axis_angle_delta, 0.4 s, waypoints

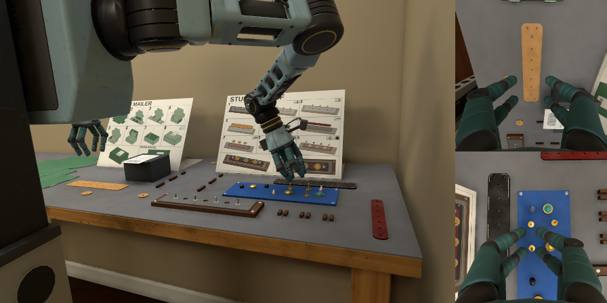R 454 -384 53, -2 -42 -91, -100 6 0, 13, tips 19 -15 131, 19 15 131, -19 15 131, -19 -15 131. L 398 272 125, 0 0 -100, 100 -6 0, 43, tips 19 29 131, 19 -29 131, -19 -29 131, -19 30 131. Base. Camera -368 -504 293, 91 35 -20, 35 -94 -6

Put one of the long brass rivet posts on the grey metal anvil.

right position: -0.2 0.0 -1.8; gripper: 1.3; thumb: 0.0 -0.1 0.0; index: 0.0 0.1 0.0; middle: 0.0 0.0 0.1; ring: 0.0 0.0 0.0
left position: 0.0 0.0 0.0; gripper: 4.3; thumb: 0.0 0.0 0.0; index: 0.0 -0.1 0.0; middle: 0.0 -0.1 0.0; ring: 0.0 0.1 0.0
